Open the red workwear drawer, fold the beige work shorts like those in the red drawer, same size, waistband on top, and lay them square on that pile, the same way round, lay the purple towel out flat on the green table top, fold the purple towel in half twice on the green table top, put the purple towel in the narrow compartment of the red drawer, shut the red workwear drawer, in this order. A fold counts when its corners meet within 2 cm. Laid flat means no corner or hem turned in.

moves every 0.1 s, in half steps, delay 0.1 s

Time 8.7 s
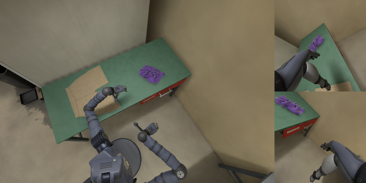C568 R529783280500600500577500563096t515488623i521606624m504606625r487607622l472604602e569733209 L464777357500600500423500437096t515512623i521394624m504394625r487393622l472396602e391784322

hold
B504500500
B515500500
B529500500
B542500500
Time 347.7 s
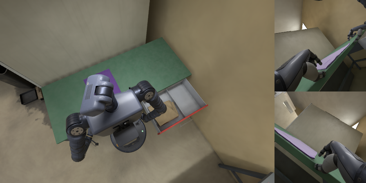C568 R484835343440556557460417538015t514524625i515564625m506544574r490540566l479539559e553757318 L402835298527559576480580444011t515473625i515436625m506457574r490460566l478461560e397753230

R512500496t501505499 L497498491
L499498494
hold
hold
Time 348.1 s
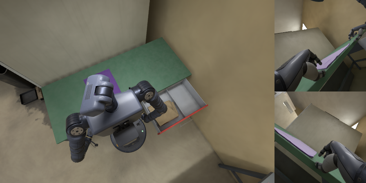C568 R486835342440556557460417538010t515529624i515564625m506544574r490540566l479539559e553757318 L402834296527559576480581444011t515472625i515436625m506457574r490460566l478461560e397753230

hold
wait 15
R500496500498500499500i500501500 L502496501500498500500
R497490501497500498500t500499500i500502500 L502490504499494502500i500499500
R493482503496498495500 L503482509496492502500
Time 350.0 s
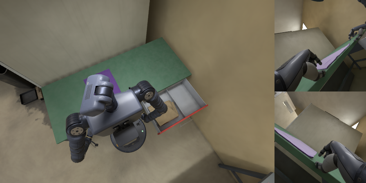C568 R486835343441557557459418540010t515529624i516565625m506544574r490540566l479539559e555756318 L402834297526560576481580444011t515472625i515436625m506457574r490460566l478461560e397752228

R488474507494498494500t500498500i499502500 L504476512494488501500t500501500i500498500
R483474511493498493500 L505476518493484503500i500498500
R478478512491498492500i500502500 L506478523492482502500t500502500i500498500
R471484515491498492500t500499500 L505486532492482502500
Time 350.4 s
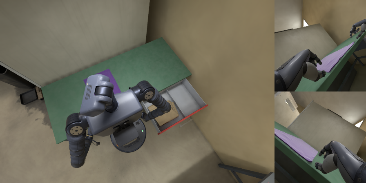C568 R482830344443563553454422543013t515527624i515566625m507544574r490540566l479539559e562752320 L403829301517564575486577438013t515473625i515434625m506457574r490460566l478461560e401747221

R467490517493498493500t500499500 L504494538493482500500t500502500i499498500
R465496520496498495500 L504498541494482501500
R463498521498498496500t500499500i499501500 L503498540494484501500i500499500
R463496521496498495500 L504498541494486501500i500499500
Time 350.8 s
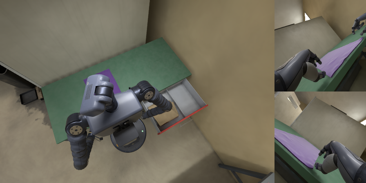C568 R475829348445568550450426545014t515526624i515568625m507544574r490540566l479539559e562752321 L403828309507568573494574432015t515475625i515432625m506457574r490460566l478461560e407747220

R464498519496498495500t500499500i500501500 L503500543494486501500
R465500520498500496500 L502502542494486501500
R465504520497500498500 L503504540496490500500
R470512516 L502510534497494501500
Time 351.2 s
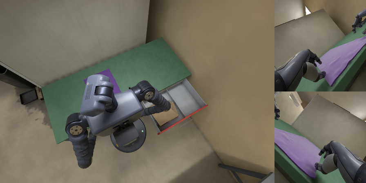C568 R467829353447570547448429547015t515525624i515568625m507544574r490540566l479539559e560754323 L403829318500571571500571429015t515475625i515432625m506457574r490460566l478461560e413749222

R478518512 L501518524
R487514508 L499516516
R492510505 L501510510
hold
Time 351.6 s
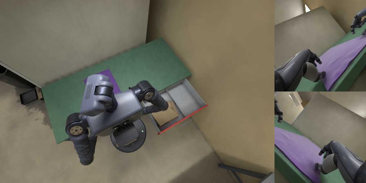C568 R464832355447571547447429547016t515525624i515568625m507544574r490540566l479539559e556756324 L403832322499571570501570429015t515475625i515432625m506457574r490460566l478461560e413752226

hold
hold
R500502500 L501504498
R500506500 L500506500
R500506500 L500506500
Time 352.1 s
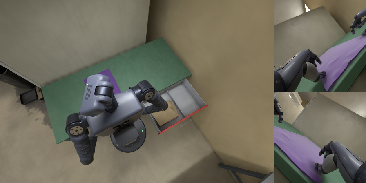C568 R464832355447571547447429547016t515525624i515568625m507544574r490540566l479539559e555757324 L404833322499571570500570429015t515475625i515432625m506457574r490460566l478461560e413753227

R500506500 L500506500
R500506500 L500506500
R500506500 L500506500
R500504500 Lt500501500
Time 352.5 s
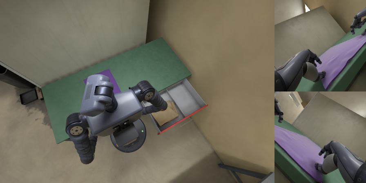C568 R464834355447571547448429547015t515526624i515568625m507544574r490540566l479539559e554757324 L404834322499571571500571429015t515474625i515432625m506457574r490460566l478461560e413753227

hold
Rt501498501 Lt501503500
Rt501497501
R500502500 Lt501504500
L500502500
R501504498t501496501 L501504498
R503504495 L503504495
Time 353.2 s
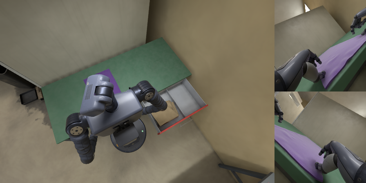C568 R464834355447571547448429547014t515527624i515568625m507544574r490540566l479539559e554757324 L404834322499571570500570429014t515473624i515432625m506457574r490460566l478461560e413753228

R504504491t500495501 L505502492t500505501
R506502487t500494501 L506502487t500506501
R508502484t500493501e504498486 L507502485
R508502484t500492501 L508502484t500507501
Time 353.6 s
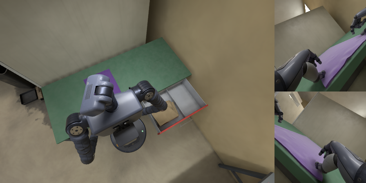C568 R465834352447571547448429547013t515528624i515568625m507544574r490540566l479539559e555757323 L405834320499571570500570429014t515473624i515432625m506457574r490460566l478461560e414753227

R508502484t500491501 L510502485
R508502484 L510502485t500508502
R508504484t500491501 L507502485
R508504484t500491501 L507502485t501508502
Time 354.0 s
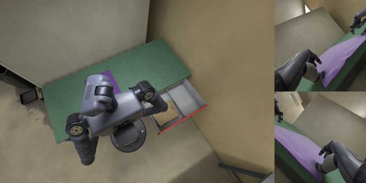C568 R467834349447570547448429547014t515527624i515568625m507544574r490540566l479539559e555757321 L406834317499571571500571429014t515473624i515432625m506457574r490460566l478461560e415752225

R508504484t500490501 L508504484t501509501
R509502487 L507504485
R508502488t500489501 L506504487t501510501
R505504492 L505502492
